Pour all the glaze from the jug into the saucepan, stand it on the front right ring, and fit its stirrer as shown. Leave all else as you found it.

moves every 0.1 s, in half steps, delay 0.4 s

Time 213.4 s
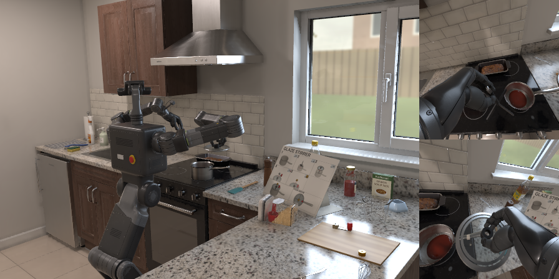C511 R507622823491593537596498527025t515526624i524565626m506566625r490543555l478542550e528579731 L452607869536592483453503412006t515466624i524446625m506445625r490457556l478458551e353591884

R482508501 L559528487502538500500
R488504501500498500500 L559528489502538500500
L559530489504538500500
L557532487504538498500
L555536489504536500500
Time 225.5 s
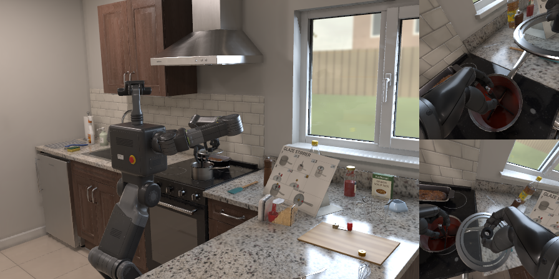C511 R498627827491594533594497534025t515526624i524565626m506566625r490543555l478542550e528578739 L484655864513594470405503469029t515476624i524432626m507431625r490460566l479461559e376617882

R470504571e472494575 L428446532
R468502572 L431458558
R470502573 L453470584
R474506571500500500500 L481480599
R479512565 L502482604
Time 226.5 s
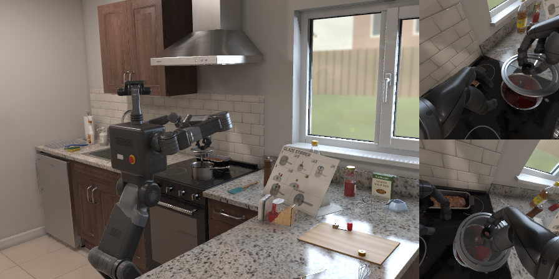C511 R486631861491594532594498534025t515526624i524565626m506566625r490543555l478542550e516579772 L471632890514594470405504469029t515476624i524432626m507431625r490460566l479461559e365606884

hold
hold
hold
hold
hold
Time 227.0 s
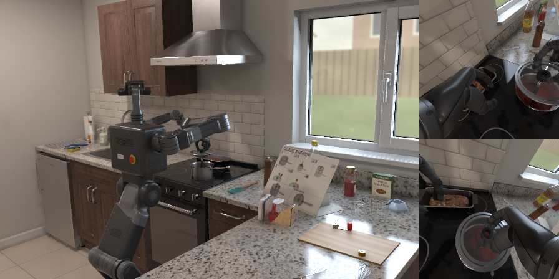C511 R485637864491594533594498534025t515526624i524565626m506566625r490543555l478542550e513582777 L472631902513594470405503469029t515476624i524432626m507431625r490460566l479461559e371605884

R500496494 L502496496
hold
hold
hold
L500498496
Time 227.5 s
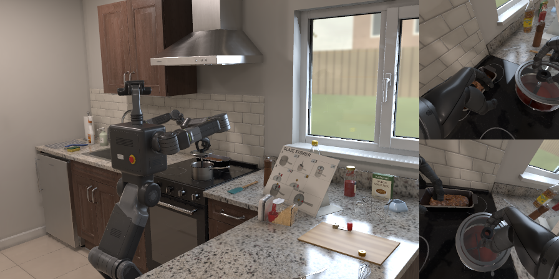C511 R485637864491594533594498534025t515526624i524565626m506566625r490543555l478542550e513582777 L472631902513594470405504469029t515476624i524432626m507431625r490460566l479461559e371605884

hold
hold
hold
hold
hold
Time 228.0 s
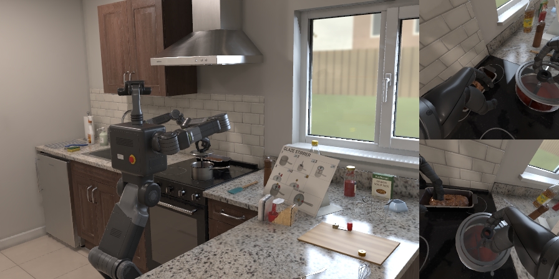C511 R485636864491594533594498534025t515526624i524565626m506566625r490543555l478542550e514582777 L472631902514594470405504469029t515476624i524432626m507431625r490460566l479461559e371605884

hold
hold
hold
hold
hold
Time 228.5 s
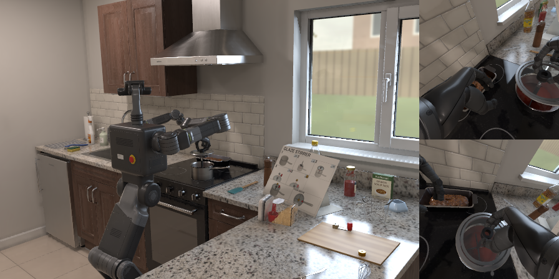C511 R485636864491594533594498534025t515526624i524565626m506566625r490543555l478542550e514582777 L472631902513594470405504469029t515476624i524432626m507431625r490460566l479461559e371605884

hold
hold
hold
hold
hold
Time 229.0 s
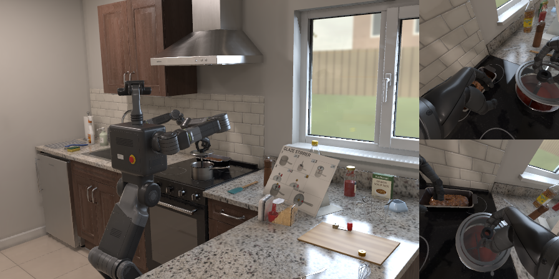C511 R485636864491594533594498534025t515526624i524565626m506566625r490543555l478542550e514582777 L472631902513594470405504469029t515476624i524432626m507431625r490460566l479461559e371605884

hold
hold
hold
hold
hold
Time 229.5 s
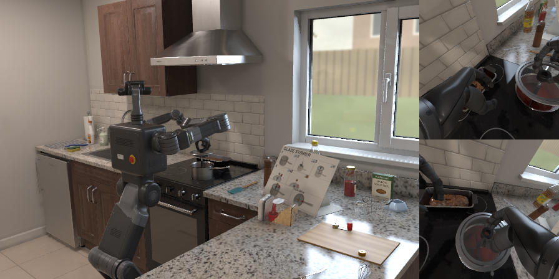C511 R485636864491594533594498534025t515526624i524565626m506566625r490543555l478542550e514582777 L472631902513594470405504469029t515476624i524432626m507431625r490460566l479461559e371605884

hold
hold
hold
hold
hold
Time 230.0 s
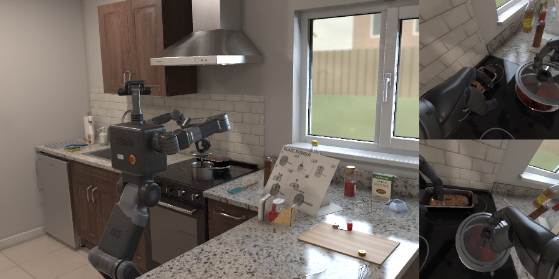C511 R485636864491594533594498534025t515526624i524565626m506566625r490543555l478542550e514582777 L472631902513594470405504469029t515476624i524432626m507431625r490460566l479461559e371605884

hold
hold
hold
R500516498
R498536498
